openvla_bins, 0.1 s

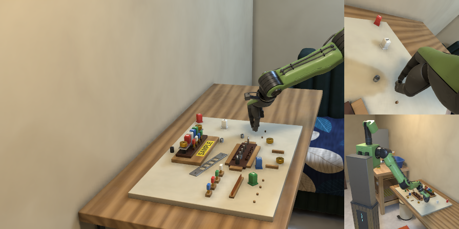R 303 44 1639, 5 93 37, -17 -36 92, 2, tips 15 35 125, 16 59 126, 6 44 69, -10 41 61. Base. Camera 1491, -5 -94 -34

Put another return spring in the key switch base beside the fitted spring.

128 128 128 128 128 128 0 128 128 128 128 128 128 128 128 128 128 128 128 128 128 128
